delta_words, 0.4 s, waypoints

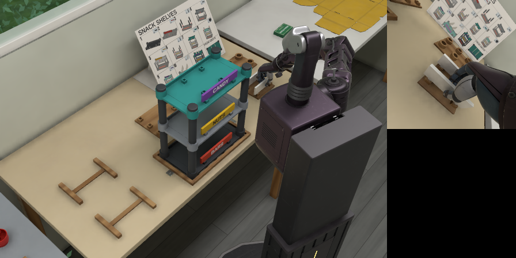R 311 1359 1619, 0 100 -1, -80 0 60, 12, tips 13 27 105, 18 53 105, 3 52 105, -11 52 102, -23 54 92. Base. Camera 1405, 0 71 70, 100 -1 0

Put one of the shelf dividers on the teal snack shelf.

R up 1 close 12t500508500i500493500m500492500r500490500l500492500 B500500499
